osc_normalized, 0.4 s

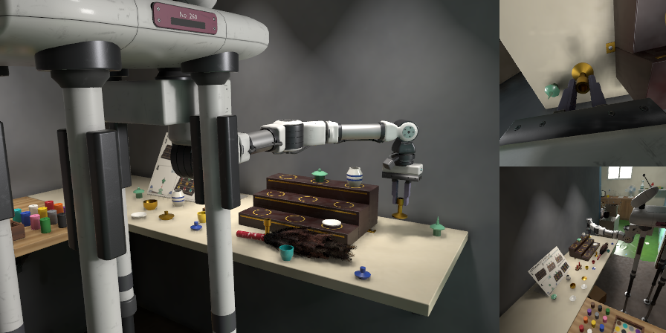R 838 -308 111, 1 0 -100, 1 100 0, 23. Base. Camera -481 -642 485, 81 56 -20, 57 -82 -2

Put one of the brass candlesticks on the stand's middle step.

[-0.335, 0.343, 0.315, 0.000, 0.000, 0.000, 0.99, 0.000, 0.000, 0.000]
